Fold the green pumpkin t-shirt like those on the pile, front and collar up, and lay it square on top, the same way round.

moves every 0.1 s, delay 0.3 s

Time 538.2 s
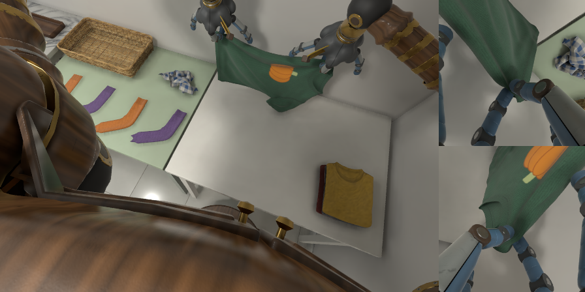C566 R591638394515591538534459585000t500492679i616500677m501511679r385500677e644592287 L499638432515591538470541414000t500509679i615500677m500490679r384500677e397537366

hold
hold
hold
hold
hold
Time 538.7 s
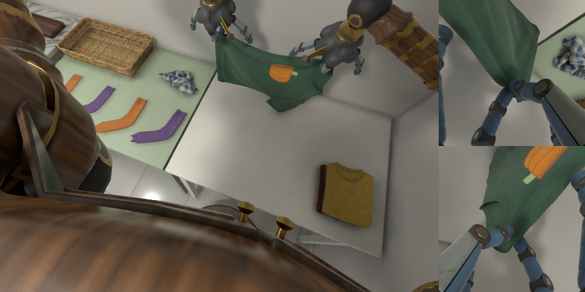C566 R591638394515591538534459585000t500492679i616500677m501511679r385500677e644592287 L499638432515591538469541414000t500509679i615500677m500490679r384500677e397537366

hold
hold
hold
hold
hold
R501500497 L498501498
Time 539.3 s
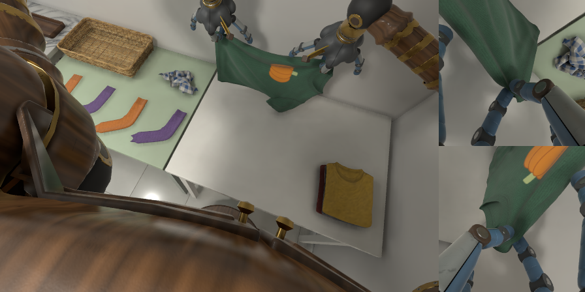C566 R591638394515591538534459585000t500492679i616500677m501511679r385500677e644592287 L499638432515591538469541414000t500509679i615500677m500490679r384500677e397537366

R501502495 L496503497
R500504493 L495504495
R499505491 L495505493
R498507490 L495506491
R497508489 L496508489
R497510487 L495510487
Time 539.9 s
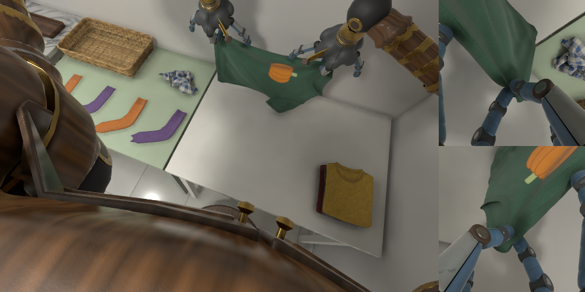C566 R591640392515591538534459585000t500492679i616500677m501511679r385500677e645593286 L497640431515591538469541414000t500509679i615500677m500490679r384500677e396538366

R496512485 L495512486e498505500
R494515482499500501500e502509492 L494514483499500500500
R493518479 L492517480
R493520478499500500500 L491520477
R492521477 L491521477499500501500
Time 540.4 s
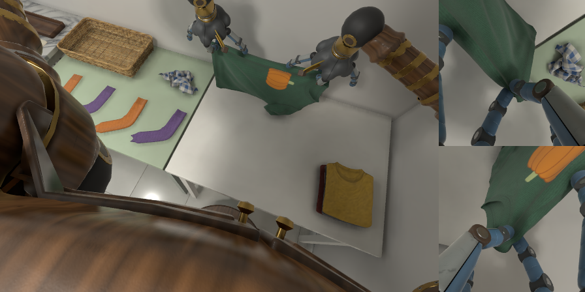C566 R589645387515591538534459585000t500492679i616500677m501511679r385500677e646597282 L495645425515591538470541414000t500509679i615500677m500490679r384500677e393540365

R491521477499500500500 L491521477e496513500
R491522477 L492521477e497513500
R492521477499500501500 L492521478e495514499
R492521477 L492522477499500500500
R492522477499500500500e500512489 L492522476
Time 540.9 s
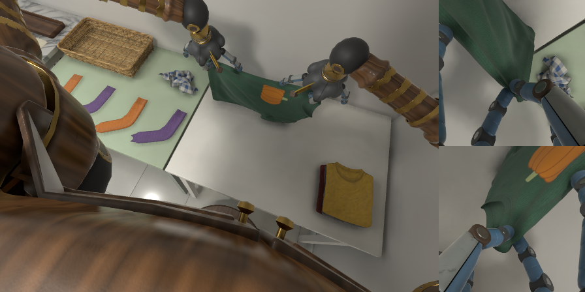C566 R584657375515592536534461585000t500492679i616500677m501511679r385500677e647605276 L490657413514592537469539413000t500509679i615500677m500490679r384500677e389546364

R492523477e499511490 L491522477499500501500
R492524477498500500500e499513488 L491524477
R491524477e498514488 L491524477499500501500
R491524476499500501500e498513487 L491524476
R492523476 L491523477499500500500
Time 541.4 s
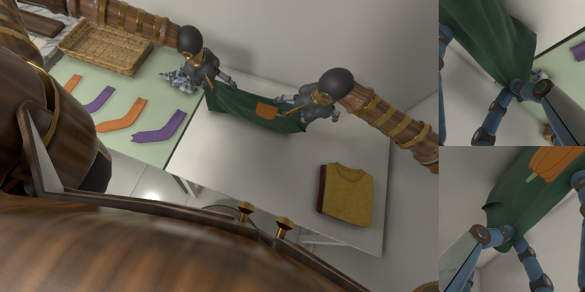C566 R580670363514592535534462586000t500492679i616500677m501511679r385500677e647612269 L485670401514593535469538413000t500509679i615500677m500490679r384500677e384555362

R492523477499500500500 L492523477499500500500
R491523477 L492523476499500501500
R491524477499500501500 L491523477499500501500e497519496
R492524477498500501500 L491524478e496519495
R492524478 L492524477499500500500e496521494
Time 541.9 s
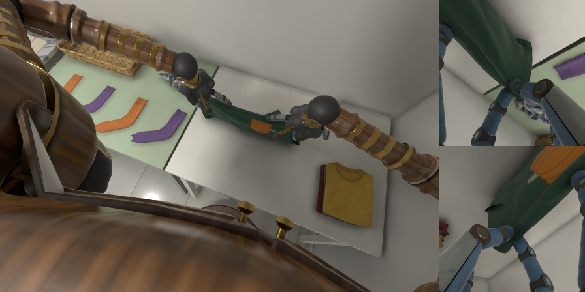C566 R575683351513593534535464587000t500492679i616500677m501511678r385500677e645620261 L480684389514593534469536412000t500509679i615500677m500490679r384500677e380566359

R492525478 L492524477499500501500e496522494
R492524477499500501500 L491524478499500501500e496521493
R492523478 L491523478e496520492
R492522479499500500500 L492522479499500500500e496519492
R492521479498500500500 L493521480e498518493
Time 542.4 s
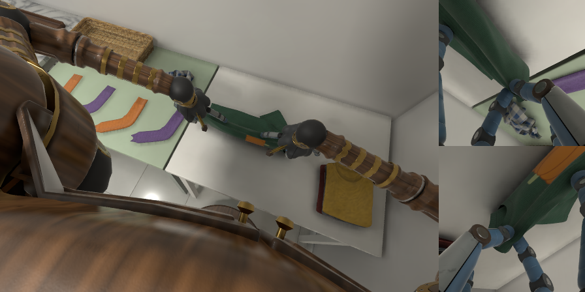C566 R570697339513594532535466587000t500492679i616500677m501511678r385500677e644627254 L475697378512594532468534412000t500509679i615500677m500490679r384500677e377578356

R493520481 L493520481499500501500
R494519482 L493519481
R494518482499500501500 L493518482499500501500
R494516483 L494516483
R495514484 L494514484499500500500
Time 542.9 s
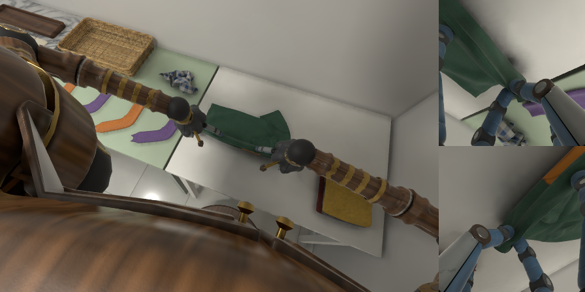C566 R566709329512595530535468588000t500492679i616500677m501511678r385500677e642632248 L471709367512595530468532411000t500509679i615500677m500490679r384500677e374588351

R495512485499500500500e499502497 L494512486
R495511486e499501499 L495510487499500501500
R496509487499500501500 L496509487
R496507488499500501500 L496507487499500501500
R496505489499500500500 L496505489
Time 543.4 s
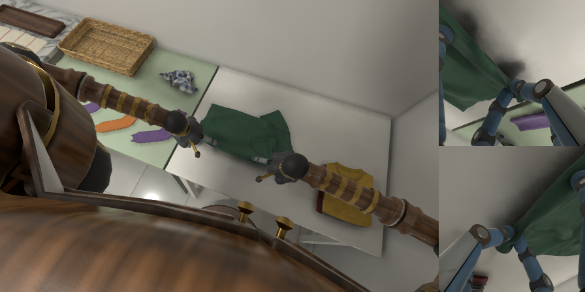C566 R563718320511595528535469588000t500492679i616500677m501511678r385500677e640635244 L468718359512595529468531411000t500509679i615500677m500490679r384500677e372596346

R498503493499500500500 L497502493e500500501
hold
hold
hold
hold
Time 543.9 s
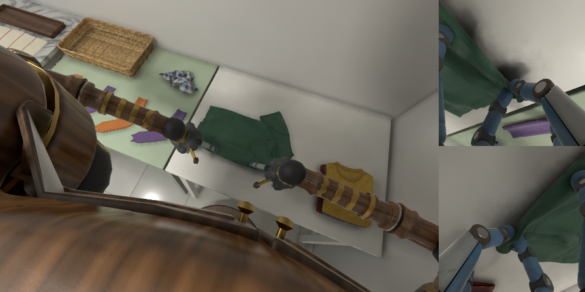C566 R561721316511596527536471589000t500492679i616500677m501511678r385500677e640636242 L466721355511595528468530410000t500509679i615500677m500490679r384500677e371598344

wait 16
R500500498
R498501497t500520486i504500498m499471479r496500498 L501501497t500479486i504500498m500531478r497500499
R497502496t500506494i516500492m499488490r485500492 L501502494t500494493i516500492m500513489r486500493
R497501496t500491499i522500487m499506498r478500487 L500501494t500510499i522500487m500494498r478500487
R498500497t500486501i523500484m499512501r482500489 L499499496t500514500i523500484m500488500
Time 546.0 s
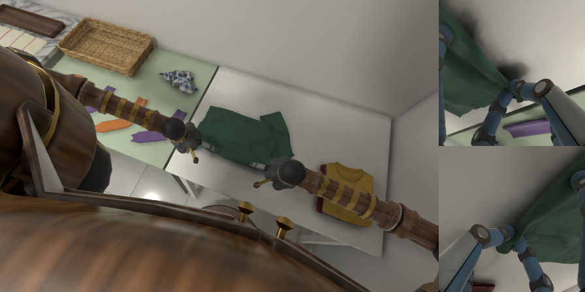C566 R561721315511596527536471589000t500492679i616500677m501511678r385500677e640636242 L466721354511596528468530410000t500509679i615500677m500490679r384500677e371598344

R499499497t500485502i514500489m499514503r485500489 L499499496t500515502m500485502r484500488
R500499496t500493501i509500492m499509502r489500492 L499499496t500507501i510500492m500490502r489500491
R500500496m500502501 L499499496t500501500m500497501r493500494
R499500497t500501500
L500500498
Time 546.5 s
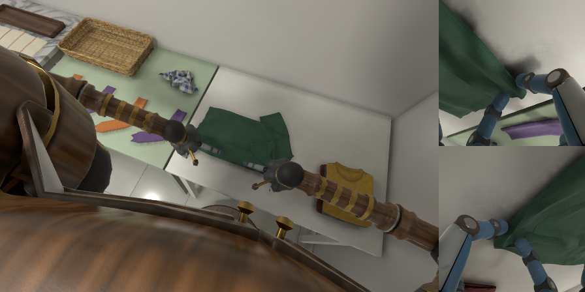C566 R559721314511596527536471589026t500477679i643500660m500522679r359500662e639636242 L466721352510596528467530410025t500524679i643500660m500478678r359500661e371599343

Ri501500500 L500500498
hold
hold
R500495498t500498500m500503500 L500494498t500503500m500497500
R500489497t500493500m500507500 L500488498t500507500m500493500
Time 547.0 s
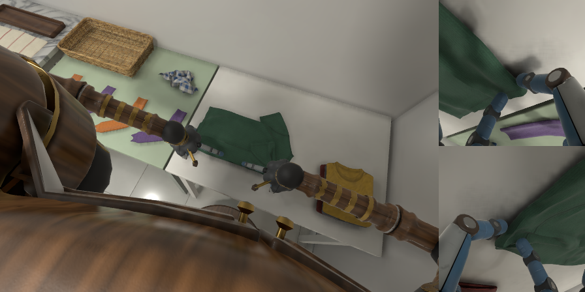C566 R559721313511596527536471589026t500477679i647500657m500523679r354500658e639637241 L465722351510596528467530410026t500523679i646500657m500477679r354500657e370599343

R499485497 L499485498
R499484498 L500484498
R499483498 L500482498t500501500e498487504
R499483499 L500482498e499485506
R498483499 L500483499
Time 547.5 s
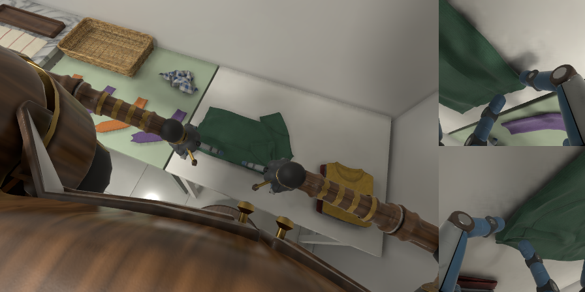C566 R559718313511596527536471589037t500471679i646500657m500528679r354500658e640636241 L465718351510596528467529410037t500529679i646500657m500472679r354500657e369597343

R499484501 L501484500499499500500
R501484506499500501500 L502484504498498500500
R503485513497500501500 L504486509497498500500
R507485524496500501500e500495518 L507487517496498501500
R510486533496500501500 L510487524495497501500
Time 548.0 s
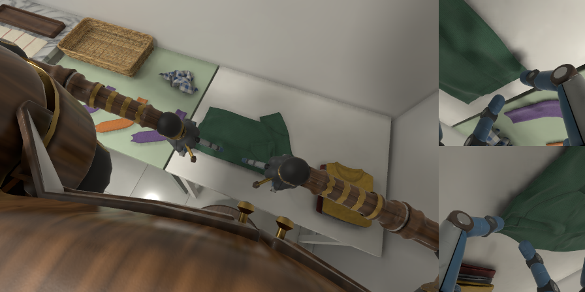C566 R558708313510596527536471589040t500470679i646500657m500529679r354500658e641635242 L465708351510596527468529410040t500530679i646500657m500470679r354500657e368590345

R513486543496500502500 L512488531495497501500e519479522
R515487548496500502500 L513488536495497501500e522478523
R516489551497500502500 L515490538496497501500e523482522
R516491551497500502500 L515492537496497501500e523486520
R514494549497500502500 L514494534496497501500e521490517
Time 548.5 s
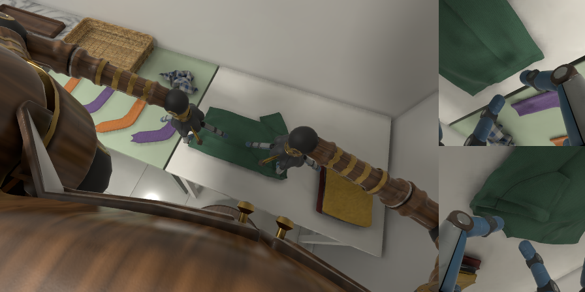C566 R563700331508598519536480591040t500470679i646500657m500530679r354500658e640633252 L470701364508598519473521406040t500530679i646500657m500470679r354500657e373581352

R512496545497500501500 L513496531496497501500e520493515
R510499541498500501500 L512499527496497501500e521497514
R509501539498500501500 L512500526497496501500e520502512
R509502537498500502500 L512501525497496501500e519503511
R508503536498500502500 L511502523497496501500e519505510
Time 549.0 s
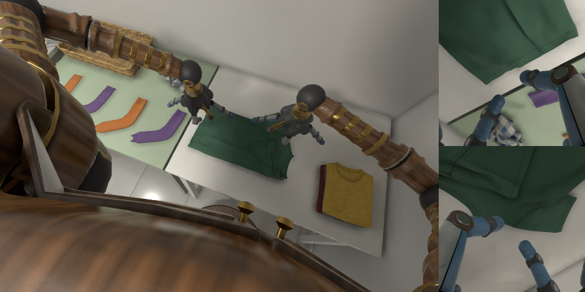C566 R570697357505599511537488592040t500470679i646500657m500530679r354500658e636627269 L477698382505599511478512403040t500530679i646500657m500470679r354500657e385574362

R507505534498500501500 L511504521497497501500e518506509
R506505532498500500500 L510505520497497501500e520508509
R506506530499500501500 L509504518498497501500e518506508
R505506527499500501500 L508504517498498501500
R505506524499500501500 L507505515498498501500
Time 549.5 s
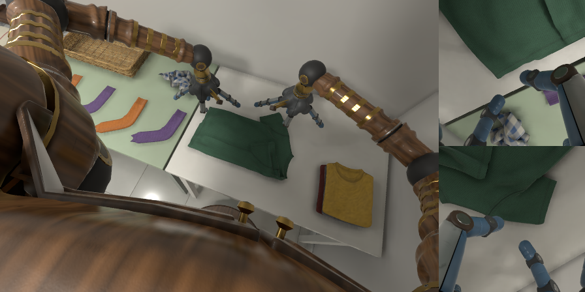C566 R573699375502600505537495593040t500470679i646500657m500530679r354500658e629622284 L482700394502600505484505401040t500530679i646500657m500470679r354500657e395575367

R504506521 L507505512499498500500
R504506518500500500500 L506504510499498500500
R503505515499500500500 L505503508
R501503508 L504502505500499500500
R500500501
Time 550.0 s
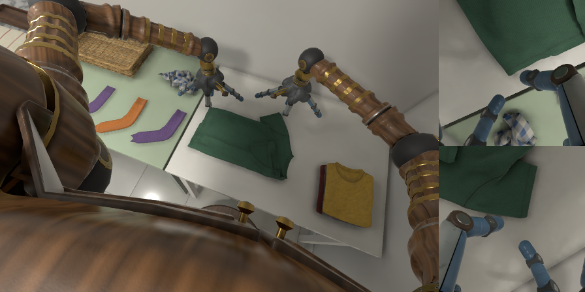C566 R576703391500600501537499593040t500470679i646500657m500530679r354500658e621618296 L487704404501600500489500401040t500530679i646500657m500470679r354500657e402579370

hold
hold
R500504498e497499503 L500503498500502500500t500498500m500501500
R499510499e494501503 L500509499500505501500t500499500i498500502m500502499r501500502
R499515499e492504503 L500514499501507501500t500499500i499500500m500501500r499500500
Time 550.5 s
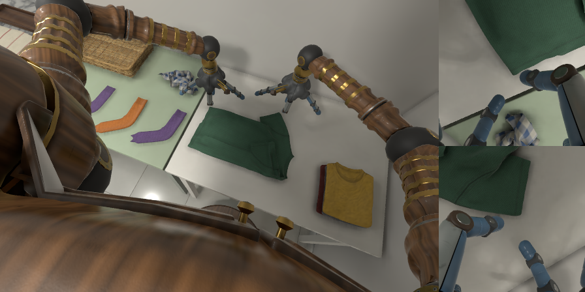C566 R576704395500600500537500593040t500470679i646500657m500530679r354500658e617617299 L488704406501600499491499400040t500530679i646500657m500470679r354500657e405580371

R499518499e491505502 L501517498501508500500
R498519499501500500500 L501518498501509500500i501500499
R498519499 L501519498501509500500e510510501
R498519499 L501519497500509500500
R498518499 L501517498500509500500
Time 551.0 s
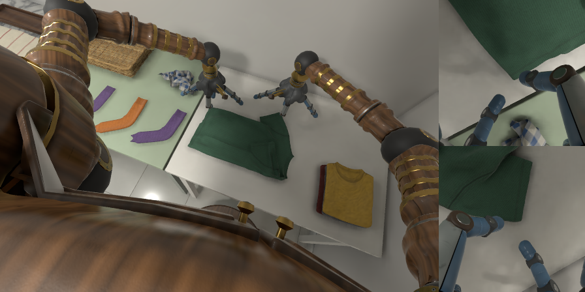C566 R576712395500600500537500593040t500470679i646500657m500530679r354500658e615619300 L488712406500600500479500402038t500529678i645500658m500471679r354500658e407584371

R498515499 L500514499501507500500
R500511499 L500511499501505500500
R500505499 L501505499
R500501498 L501500498
hold
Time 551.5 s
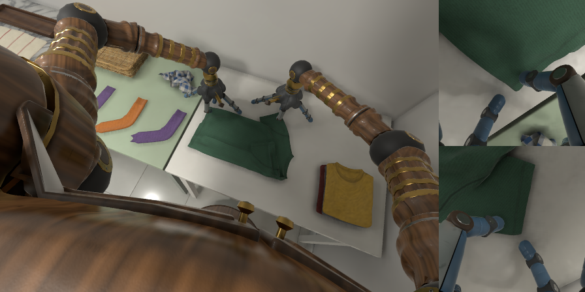C566 R574721395500600500537500593040t500470679i646500657m500530679r354500658e611623300 L488721406500600500465500406038t500529678i646500657m500471679r355500659e410589371

hold
hold
R500501499 L500500499
R501502499 L501501499
R501503498
R500503498 L501500498
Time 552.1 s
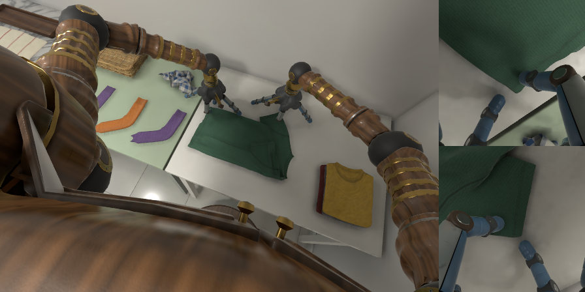C566 R574723395500600501537499593040t500470679i646500657m500530679r354500658e610624300 L488722406500600500463500407038t500529678i646500657m500471679r355500659e411590371

R500503498 L500500498
R500502499 L500500499
R500503499 L500500499
Rt500502501m500496500 L501501499t500498500m500503500
R500503499t500503501m500494500 Lt500496500m500505500
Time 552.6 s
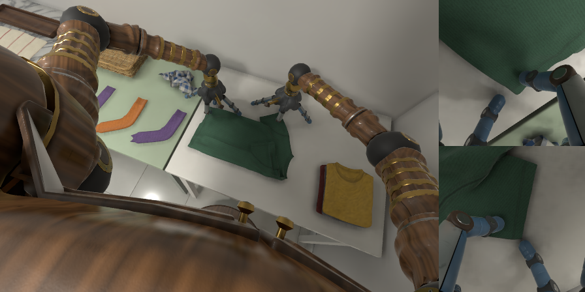C566 R574724395500600500537499593039t500471678i646500657m500530679r354500658e609624300 L488723406500600500463500407038t500529678i646500657m500471679r355500659e411591370

Rt500503501 Lt500496500m500505500
Rt500499501m500494500 L500499499t500496500m500505500
Rm500494500 Lt500496500m500505500
Rm500494500 Lt500496500m500505500
R501503498m500494500 Lt500496500m500506500
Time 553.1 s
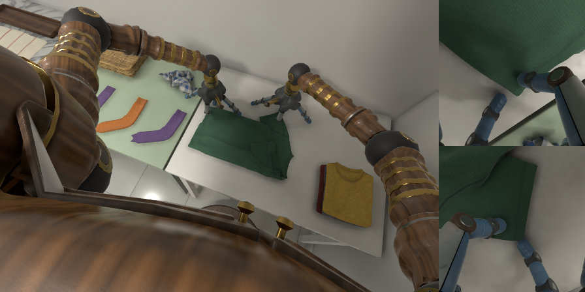C566 R574725396500600500537500593030t500475678i646500657m500525679r354500658e609624301 L488724406500600500463500407030t500525679i646500657m500475679r355500659e411591371

Rm500494499 Lt500496500m500506499
Rm500494499 Lt500495500m500506499
Rm500494500 Lt500495500m500505500
Rm500495500 Lt500495500m500505500
Rm500494500 L501500499t500495500m500505500
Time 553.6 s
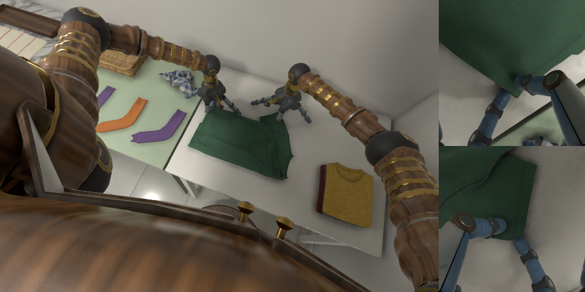C566 R574725396500600500537500593022t500474678i646500657m500516679r354500658e609624301 L488724406500600500463500407016t500519679i646500657m500483679r355500659e411591371

Rm500494500 L501501499t500495500m500506500
Rm500493502 L500501499t500495500m500506500
Rm500493501 L500500499t500494499m500507501
Rt500505498i499500501m500493494r501500501 L500500499t500493499m500508500
Rt500515493i496500503m500480485r505500504 L500502499t500492496i499500501m500511495r499500499
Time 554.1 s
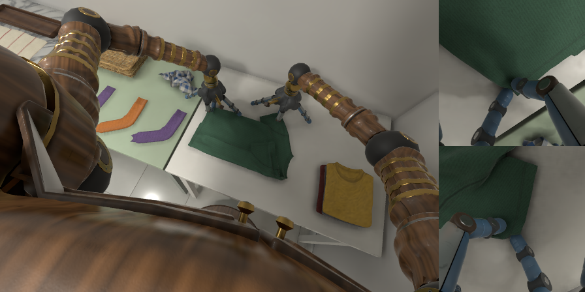C566 R574725396500600500537500593014t500474678i646500657m500508679r354500658e609624301 L488724406500600500463500407002t500512679i646500657m500490679r355500659e412592371

R501502498t500521489i492500506m500472477r507500506 Lt500481488i493500506m500526485r502500502
R501501499t500520489i492500506m500473478r508500506 L500502499t500473481m500540473r506500505
R501502499i492500506r508500506 Lt500471480i492500506m500543470r509500507
R501503499i492500506r508500506 Lt500475483i492500506m501539472r509500507
Ri492500505r508500505 Li492500506r506500504
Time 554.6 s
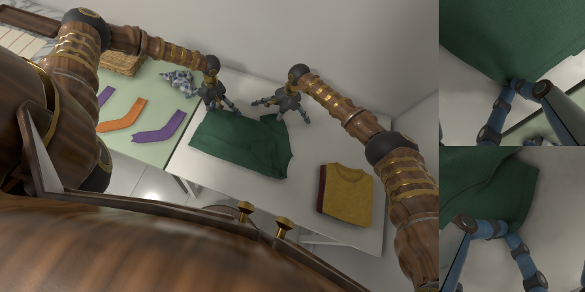C566 R574725396500600500537500593000t500479677i641500661m500498676r358500661e609625301 L488724406500600501463501407000t500511681i644500659m500493682r356500660e411592371

Ri492500505r508500505 Li492500505r503500502
Ri492500505r508500505 Li492500505
Ri492500505r508500505 Li492500505
Ri491500505r508500504 Li492500505
Ri493500504 L500502499i492500504
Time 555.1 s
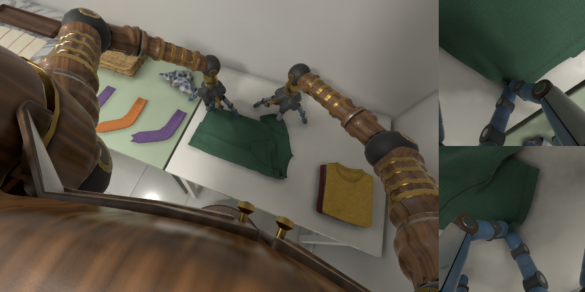C566 R574725396500600500537500593000t500479677i629500670m500498676r371500670e609625301 L488724406500600500463500407000t500508679i632500669m499496681r372500672e411592371

Ri495500502r504500502
Ri497500501r504500502 L500501499i496500502r498500498
Ri498500501 Li496500502
R501504499
hold
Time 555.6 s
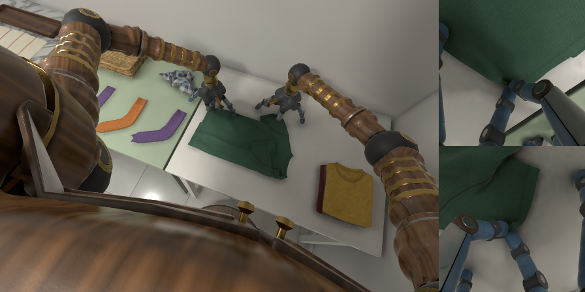C566 R574725396500600500537500593000t500479677i618500676m500498676r381500676e608624301 L488724406500600500463500407000t500508679i619500675m499496681r373500672e411592371

R501503499i499500500
hold
hold
hold
hold
Lr494500496
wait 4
R500498497 L500498498
R499493495 L500495498500501500500
R499487494 L500491497
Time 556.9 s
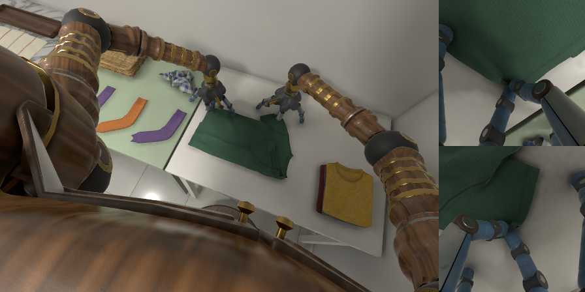C566 R574725396500600500537500593000t500479677i615500677m500498676r384500677e608624301 L488724406500600500463500407000t500508679i616500677m499496681r376500674e411592371

R499482494m500472478 L500488496
R499482494 L500488496
R499487495t500519488 L500490497
R500493497
hold
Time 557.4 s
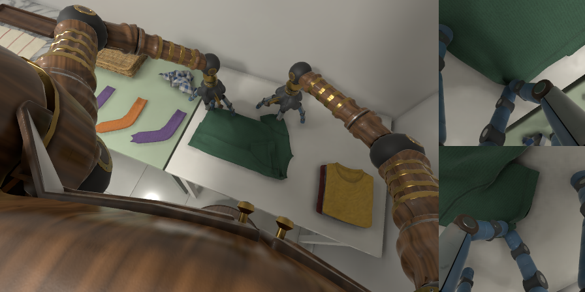C566 R574720393500600501537499593000t500479677i615500677m500498676r384500677e612624298 L488721405500600500463500407000t500508679i616500677m499496681r376500674e409590370

hold
Lt500487492i505500497m501516486r491500494
Li509500495r490500493
Lt500485491i510500495m501519483r490500493
Lt500484490i494500503m501525481r499500499
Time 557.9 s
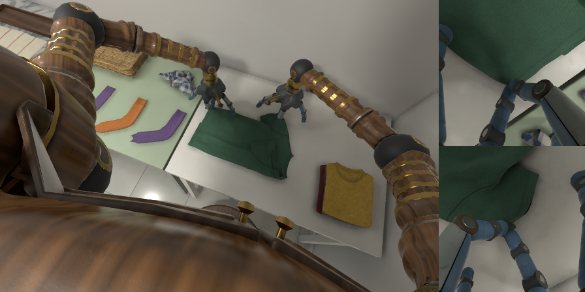C566 R573717393500600501537499593000t500479677i615500677m500498676r384500677e613624298 L488719405500600500463500407000t500508679i616500677m499496681r376500674e409589370

Lt500491494i491500504m501519487r504500502
Lt500498498i491500504m501510493r506500503
Lt500502499i495500502m501505496r496500498
Li505500498r488500492
Lt500501500i510500495m501505497r484500490
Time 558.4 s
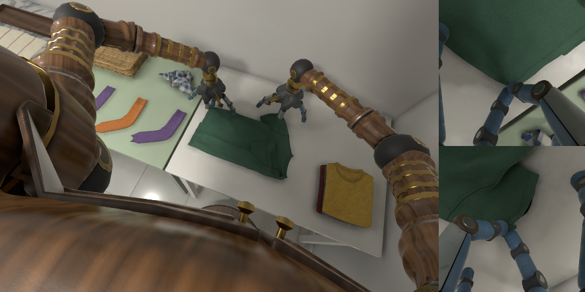C566 R573717393500600501537499593000t500479677i615500677m500498676r384500677e613624298 L488719405500600500463500407000t500505677i617500676m499491680r377500675e409589370

Li513500494r487500491
Li510500495r489500493
Li507500496r493500495
Lr495500496
hold
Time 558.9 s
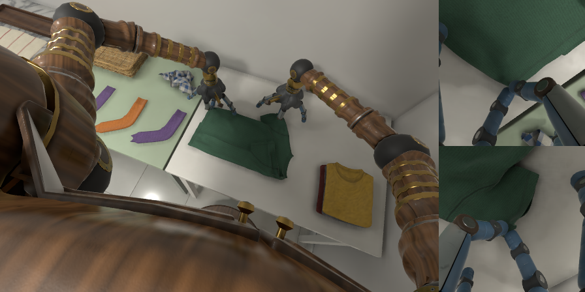C566 R573717393500600501537499593000t500479677i615500677m500498676r384500677e613624298 L488719405500600500463500407000t500508677i623500673m499491679r370500670e409589370

Li502500499r499500499
hold
hold
hold
Lm501504497
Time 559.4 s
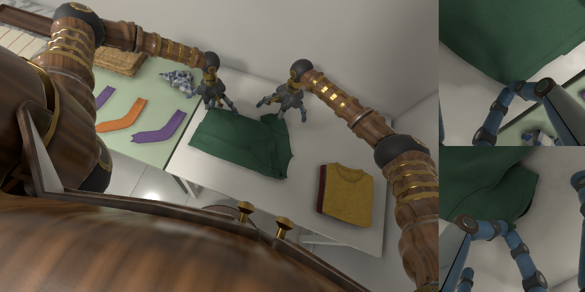C566 R573717393500600501537499593000t500479677i615500677m500498676r384500677e613624298 L488719405500600500463500407000t500508677i632500669m499491679r366500667e409589370

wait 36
Lm500505498
hold
Lt500499500
hold
hold
R499496496 L500498498t500499499
R498492493 L500497497500500501500
R497489489 L499496495
R495487487e507497497 L499496494
R495485485 L498496494
R495484484 L498496493
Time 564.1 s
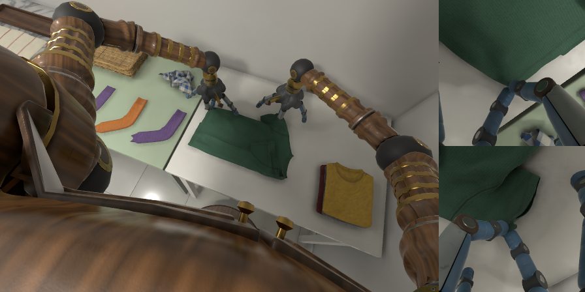C566 R573715391500600501537499593000t500479677i615500677m500498676r384500677e615624297 L488719404499600500463500407000t500508677i632500669m499491679r366500667e409588370

R494485482 L497496492
R493485480 L497495492e498497500
R492486478499500500500 L497495491e500497501
R492488477 L497496490e498497500
R492489475 L496496489
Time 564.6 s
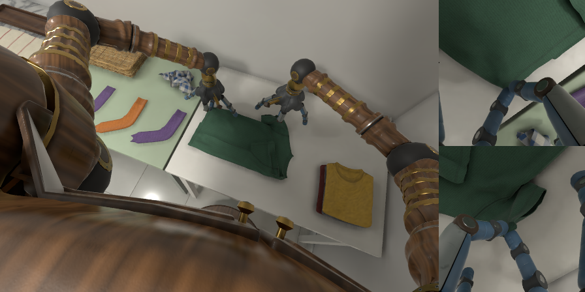C566 R569707383500600501537499593000t500479677i615500677m500497676r384500677e620624292 L486717401499600500463500407000t500508677i632500669m499491679r366500667e406587370

R490489473e507502491 L495496488
R490491472e506502491 L495497488
R490493472e505504490 L496498488
R490498471e503507489 L496499488
R490502471e502509488 L496500489
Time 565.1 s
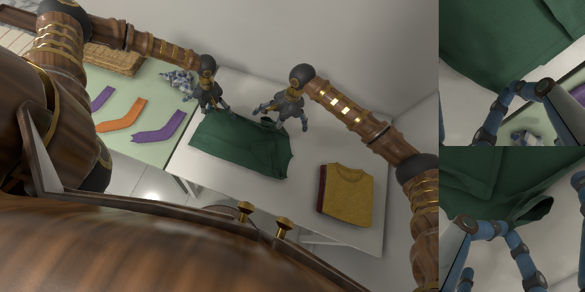C566 R564701370501600501537499593000t500479677i615500677m500497676r384500677e625625285 L484715396499600500463500407000t500508677i632500669m499491679r366500667e403584369

R489507472e500510487 L497500490
R489511472e499511487 L497501490
R490512473e499510488 L497502490
R490512475499500500500 L498503491
R491513477 L498503492
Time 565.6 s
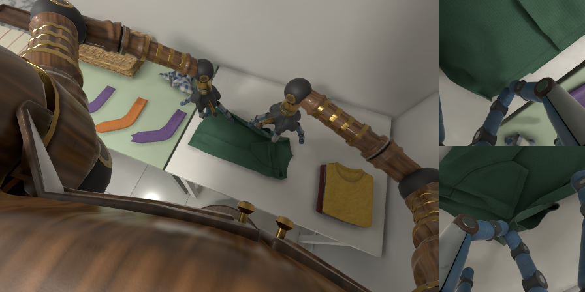C566 R558702355500600501537499593000t500479677i615500677m500497676r384500677e628630277 L482715391499600500462500407000t500508677i632500669m499491679r366500667e400584368

R492514479 L498503493
R493513481 L498502493
R494513483 L498502494
R494513485 L499503495
R495513487 L499503496
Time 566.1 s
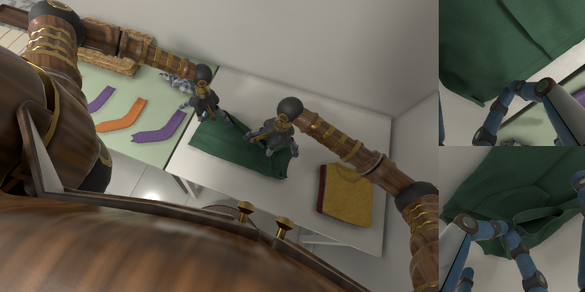C566 R553709344500600500537500593000t500479677i615500677m500497676r384500677e627636270 L480717387499600500462500407000t500508677i632500669m499491679r366500667e398585367

R497511489e499503496 L499502496
R497509491e500502497 L499501496
R498506494e499502498
Re499501499
hold
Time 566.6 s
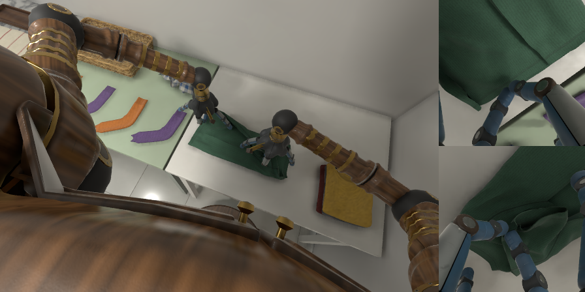C566 R550716336500600500537500593000t500479677i615500677m500497676r384500677e626640265 L479719385499600500463500407000t500508677i632500669m499491679r366500667e398587367

L501500499
hold
hold
hold
hold
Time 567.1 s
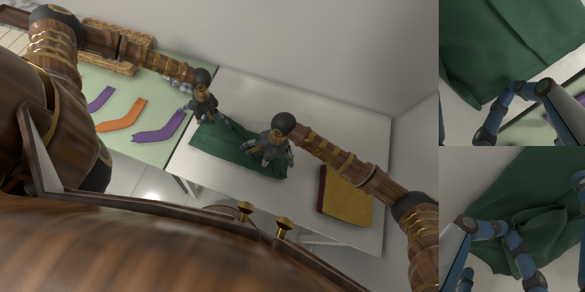C566 R550718335500600500537500593000t500479677i615500677m500498676r384500677e626640265 L479720385499600500463500407000t500508677i632500669m499491679r366500667e398587366

hold
Lm501504497
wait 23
Lt500500499
hold
hold
Lt500499500
hold
Lt500506502i514500489m500497501r488500490
Lt500503502m500499501
Li511500491
Lm500501500
Lt500498500m500502500
